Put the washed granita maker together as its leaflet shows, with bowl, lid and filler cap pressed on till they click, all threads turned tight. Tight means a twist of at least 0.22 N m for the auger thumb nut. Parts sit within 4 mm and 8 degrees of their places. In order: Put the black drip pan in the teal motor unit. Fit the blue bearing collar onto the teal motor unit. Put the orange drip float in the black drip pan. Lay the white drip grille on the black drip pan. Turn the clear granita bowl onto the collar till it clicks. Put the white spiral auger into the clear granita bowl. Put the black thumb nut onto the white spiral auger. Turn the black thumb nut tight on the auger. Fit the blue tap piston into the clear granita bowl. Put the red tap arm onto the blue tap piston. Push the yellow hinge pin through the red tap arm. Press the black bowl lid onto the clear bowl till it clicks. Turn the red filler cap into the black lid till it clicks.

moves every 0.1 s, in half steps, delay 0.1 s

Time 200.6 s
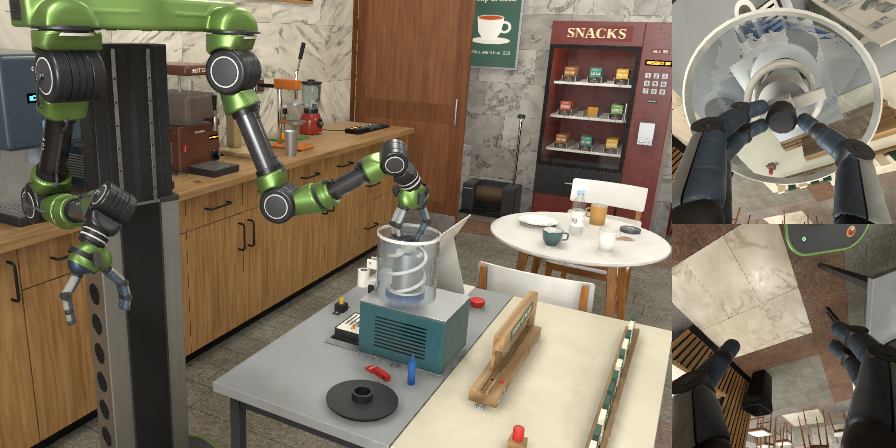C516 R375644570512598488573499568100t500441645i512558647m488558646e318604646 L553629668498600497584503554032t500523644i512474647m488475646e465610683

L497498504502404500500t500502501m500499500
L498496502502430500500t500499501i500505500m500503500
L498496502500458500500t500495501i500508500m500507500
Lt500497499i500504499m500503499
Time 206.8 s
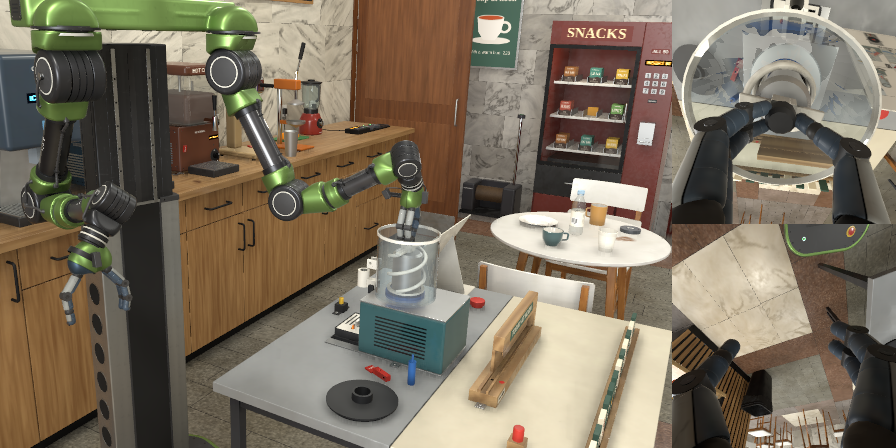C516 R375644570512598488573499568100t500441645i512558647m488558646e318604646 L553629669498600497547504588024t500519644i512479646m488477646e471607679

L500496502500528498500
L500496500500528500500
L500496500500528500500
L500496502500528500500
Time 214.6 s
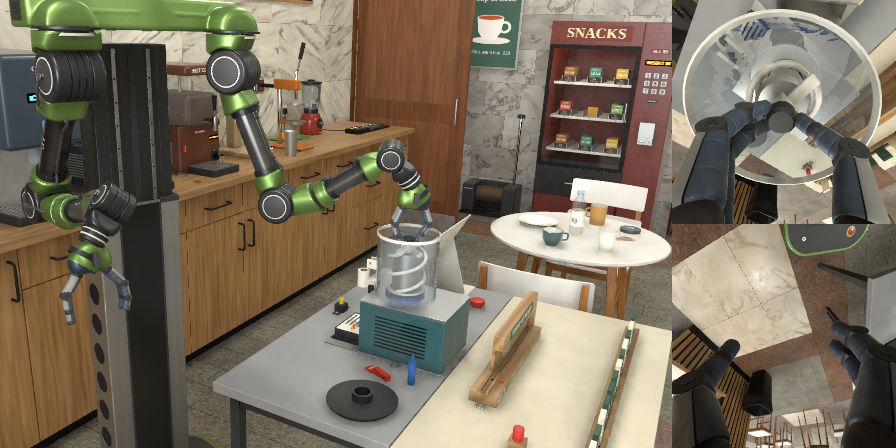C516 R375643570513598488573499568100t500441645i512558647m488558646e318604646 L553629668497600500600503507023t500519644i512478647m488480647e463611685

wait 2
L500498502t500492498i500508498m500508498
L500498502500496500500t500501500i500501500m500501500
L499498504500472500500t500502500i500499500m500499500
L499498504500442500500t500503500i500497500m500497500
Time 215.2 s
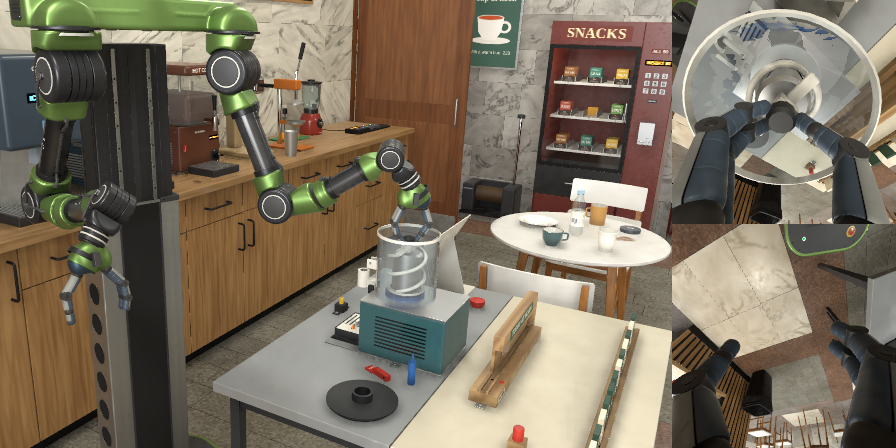C516 R375643570513598488573499568100t500441645i512558647m488558646e318604646 L553629668497600500600503505025t500520645i512477647m488479647e463611685

L497498504500408500500t500503500i500496500m500497500
L497498504500388500500t500503500m500497500
L495498503500380500500i500498500
L495498503502384498500t500502500
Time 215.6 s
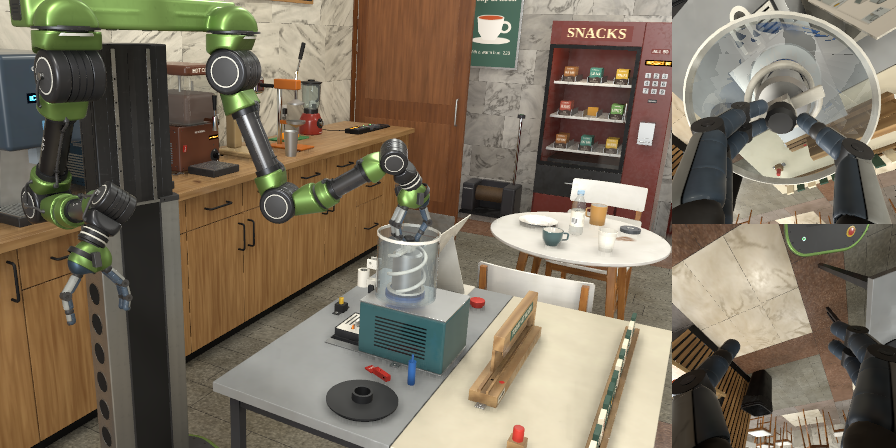C516 R375644570512598488573499568100t500441645i512558647m488558646e318604646 L553629668497600498592504538031t500523645i512474647m488475647e465610683

L496498501502404498500
L498498502502430500500t500497501i500505500m500506500
L498498502500458500500t500491501i500512500
L498498502t500494500m500507499
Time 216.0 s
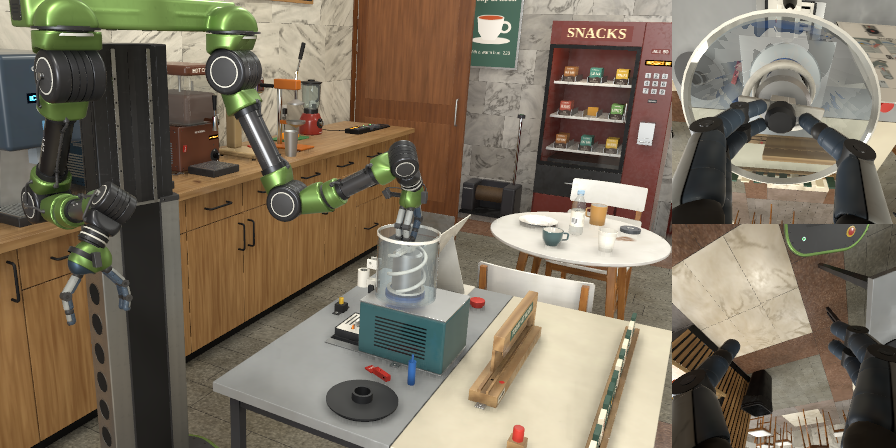C516 R375644570512598488573499568100t500441645i512558647m488558646e318604646 L553629669499600497548503587034t500525645i512474647m488475647e470607680

Lt500495500i500501499m500502499
Lt500494497i500506497m500508497
Lt500487495i500511496m500512496
L498498502500502500500t500482492i500516495m500517495
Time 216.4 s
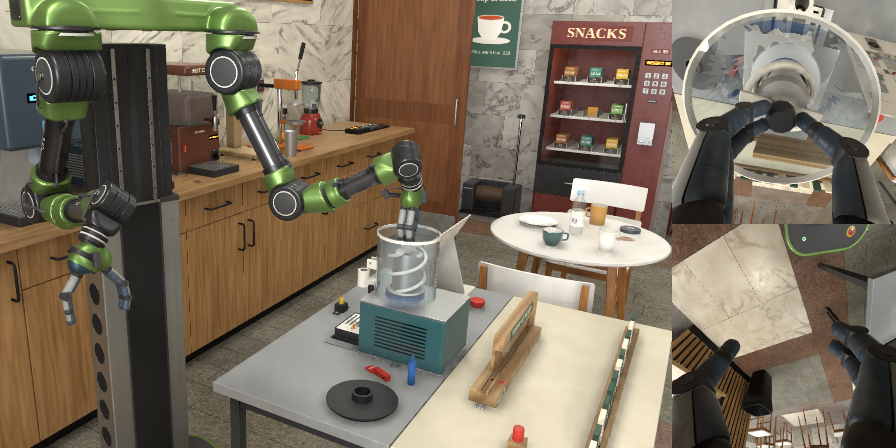C516 R375644570513598488573499568100t500441645i512558647m488558646e318604646 L553629669499600497541503591026t500521646i512477647m488477647e471607679

L498496502500510500500i500516495
L498496500500518500500m500516495
L498496500500524500500
L498496500500526500500
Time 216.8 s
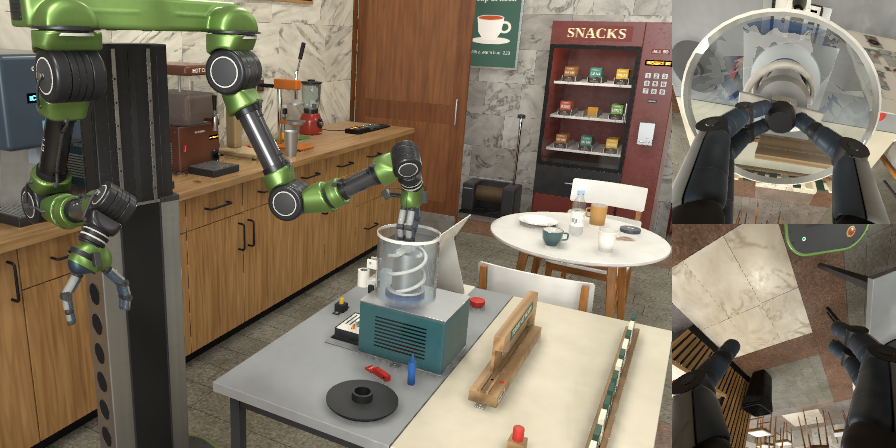C516 R375644570512598488573499568100t500441645i512558647m488558646e318604646 L553629669499600497545504589024t500519645i512478647m488478647e471607679

L498496500500528498500
L498496502500528498500
L498496502500528498500
L500496500500526500500
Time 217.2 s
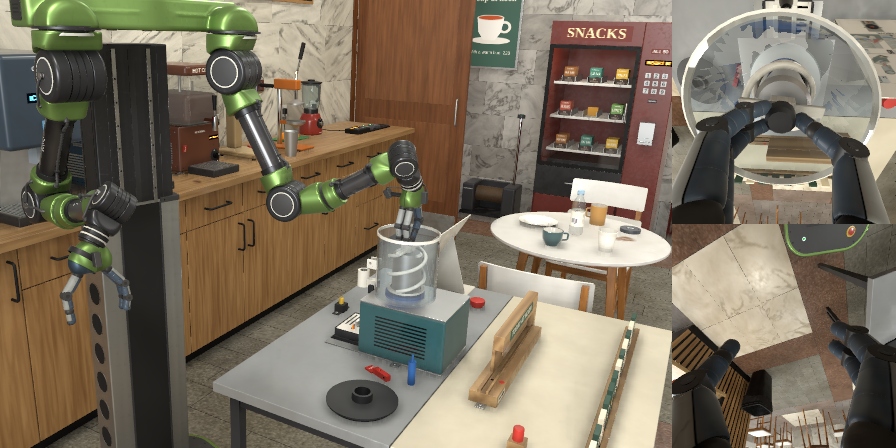C516 R375643570512598488573499568100t500441645i512558647m488558646e318604646 L553629669498600497558503582024t500519645i512478647m488478647e469608680

L500496500500526500500
L498496500500528500500
L498496502500528498500
L498496500500528498500
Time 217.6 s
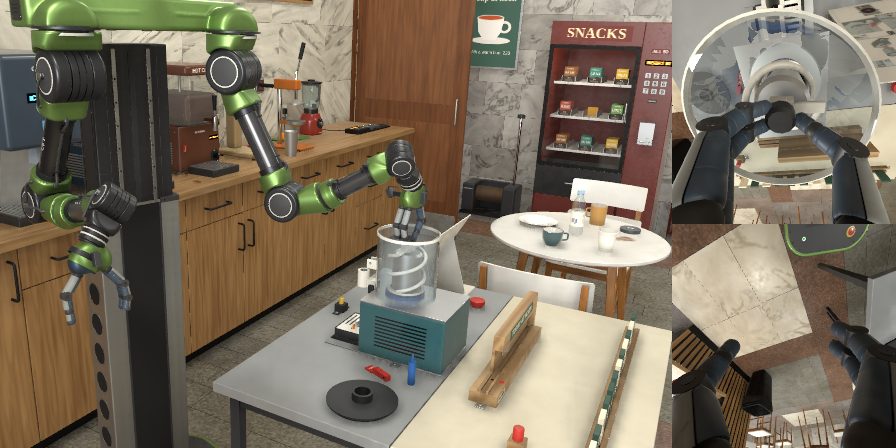C516 R375643570512598488573499568100t500441645i512558647m488558646e318604646 L553629668498600497570504572024t500519645i512478647m488478647e468609681

L498496500500526500500
L498496500500526500500
L500496502500528500500
L498496502500528498500
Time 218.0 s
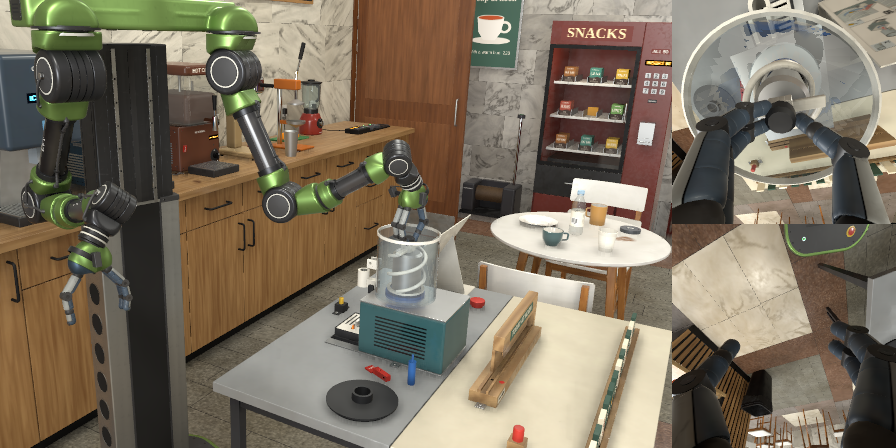C516 R375643570512598488573499568100t500441645i512558647m488558646e318604646 L553629668497600498580504560024t500520645i512478647m488478647e466609682

L498496500500528498500
L498496500500528498500
L500496500500528500500
L500496500500528500500
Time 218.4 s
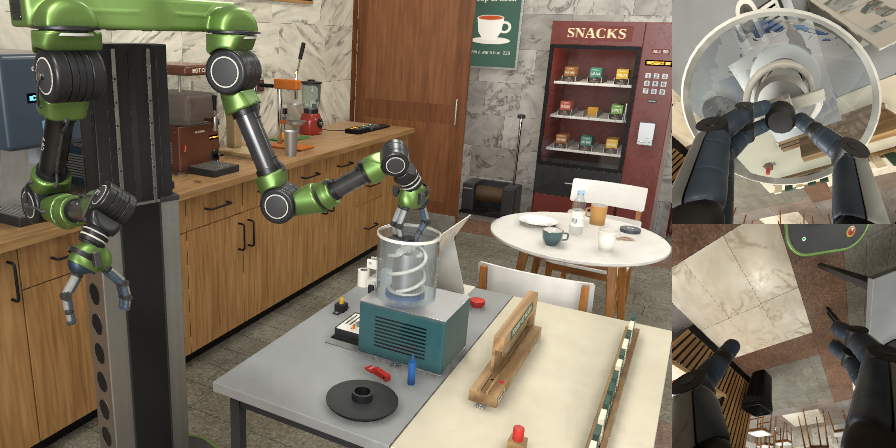C516 R375644570512598488573499568100t500441645i512558647m488558646e318604646 L553629668497600498588503548024t500519645i512478647m488478647e465610683

L498496500500526500500
L498496500500526498500
L498496500500526498500
L498496502500528500500
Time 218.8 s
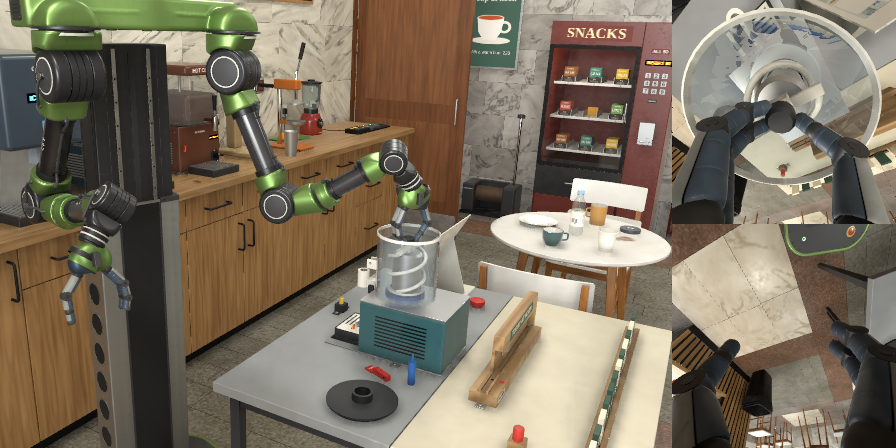C516 R375644570512598488573499568100t500441645i512558647m488558646e318604646 L554629668497600499594504534024t500519645i512478647m488478647e464611683

L498496502500528500500
L498496500500528500500
L498496500500528498500
L498496500500526498500
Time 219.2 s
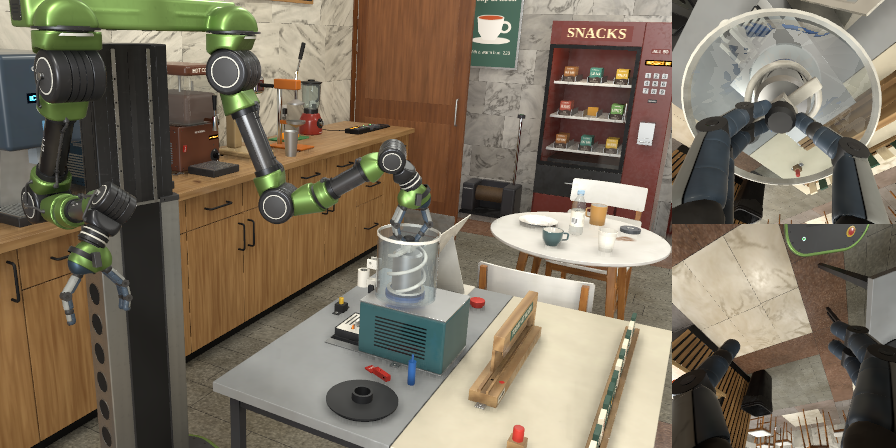C516 R375644570512598488573499568100t500441645i512558647m488558646e318604646 L554629668497600499599503517024t500519645i512478647m488478647e463611684

L498496502500518500500
hold
hold
hold
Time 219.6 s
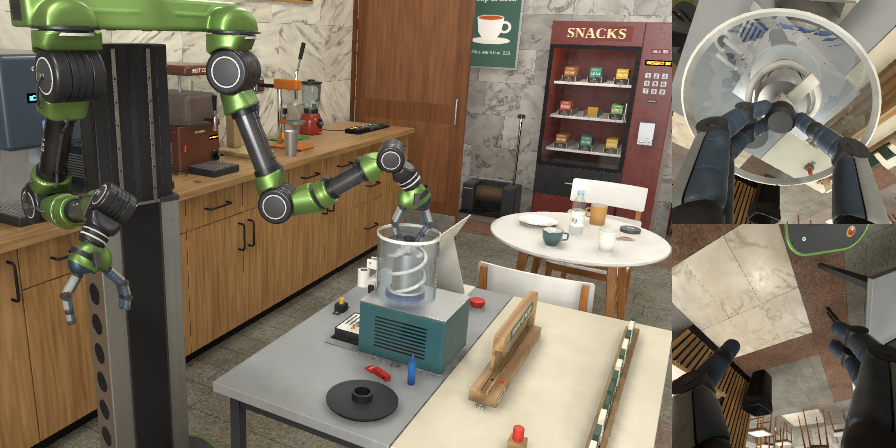C516 R375643570512598488573499568100t500441645i512558647m488558646e318604646 L554629668497600500600503506024t500519645i512478647m488478647e463611685

L498496502498500498500t500487495i500512496m500512496
L497496504498496498500t500496499i500504499m500504499
L497496504498472498500t500501500i500499500m500499500
L497496504500442500500t500502500i500498500m500498500
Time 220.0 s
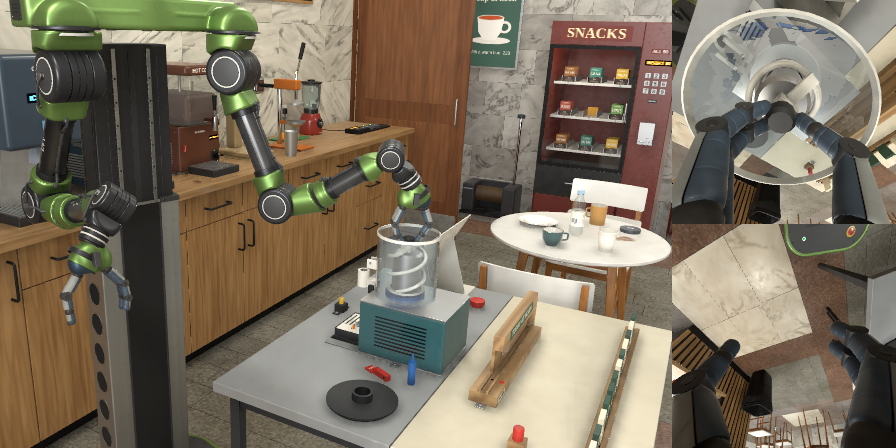C516 R375644570512598488573499568100t500441645i512558647m488558646e318604646 L554629668497600499600503507025t500520645i512478647m488478647e462611685

L497498504500410500500t500503500i500497500m500497500
L495498503500390500500t500504500i500495500m500497500
L495498503500382500500t500505500i500497500m500497499
L495498503500384500500t500504500m500499499
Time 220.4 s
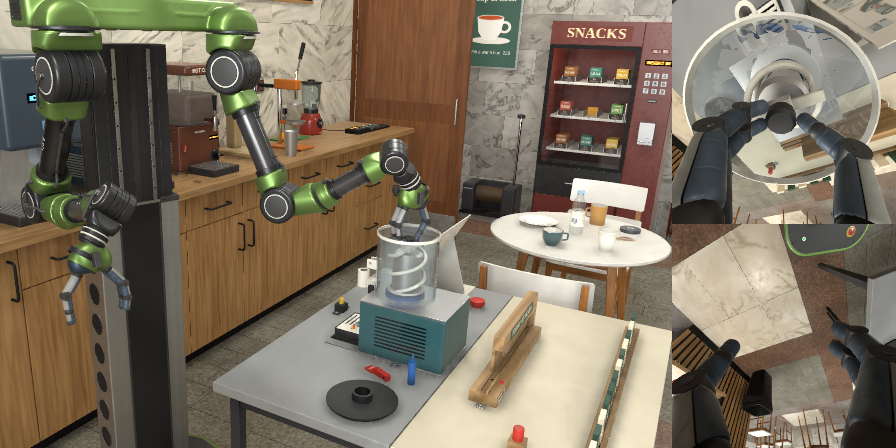C516 R375643570512598488573499568100t500441645i512558647m488558646e318604646 L553629669497600497589504546031t500523645i512475647m488474647e465610683

L496498501502404500500
L498498502502430500500t500496500i500505499m500505500
L498498502502460500500t500489500i500512499m500512500
Lt500497500i500502499m500502500
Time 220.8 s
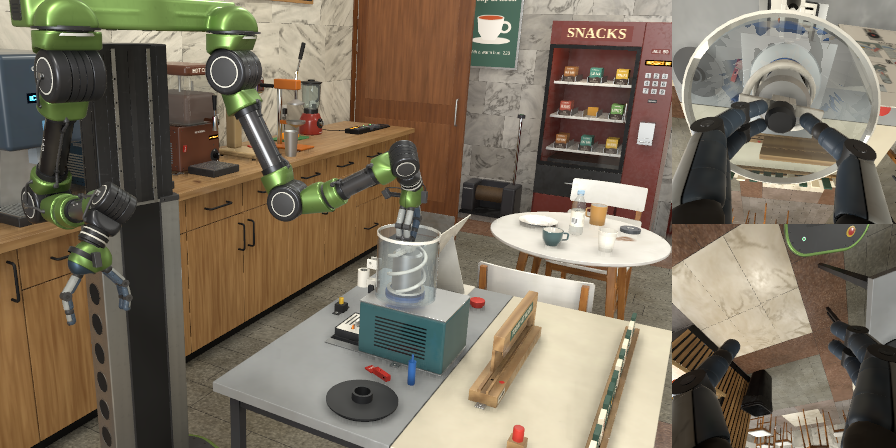C516 R375644570512598488573499568100t500441645i512558647m488558646e318604646 L553629669499600497549503587035t500526645i512474647m488474646e470608680

L498498502500494500500t500498499i500503499m500502499
Lt500493496i500507497m500506497
Lt500486494i500513496m500512496
Lm500512496
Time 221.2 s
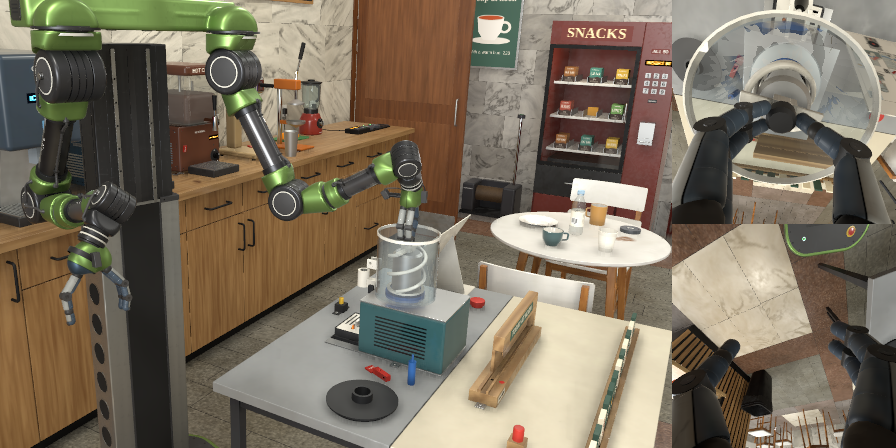C516 R375644570513598488573499568100t500441645i512558647m488558646e318604646 L553629669499600497541503591025t500520644i512478646m488477646e471607679

L498496502500508500500t500486495i500514496m500514496
L498496502500518500500i500514496
L500496502500524500500
L500496502500528500500
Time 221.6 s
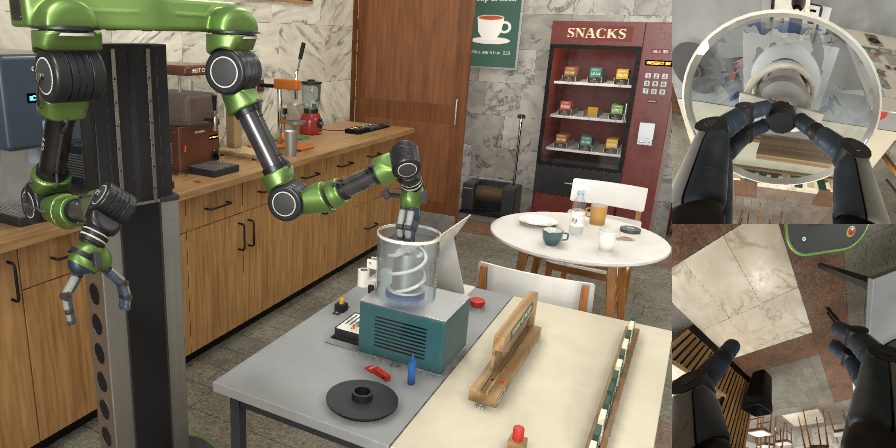C516 R375644570512598488573499568100t500441645i512558647m488558646e318604646 L553629669499600497546504589024t500519644i512479646m488478646e470607679

L500496502500528498500
L500496502500528498500
L500496500500528498500
L500496500500528500500
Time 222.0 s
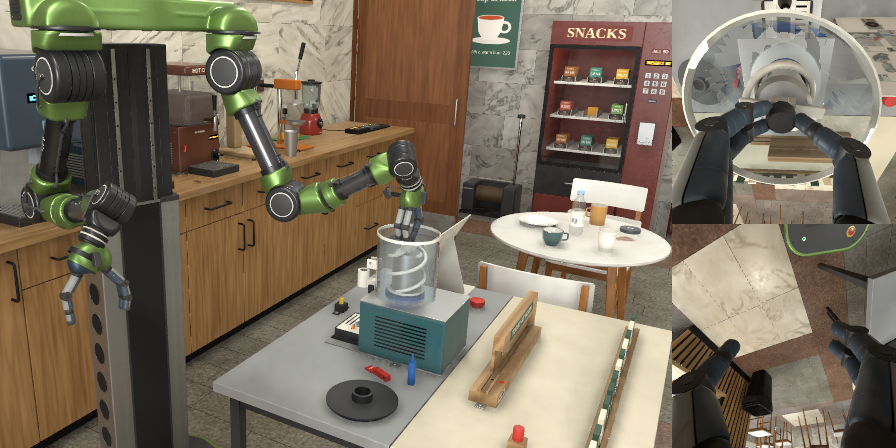C516 R375644570512598488573499568100t500441645i512558647m488558646e318604646 L553629669499600497559503581024t500519644i512479646m488478646e469608680

L500496502500528500500
L500496502500528498500
L500496502500528498500
L498496500500528498500
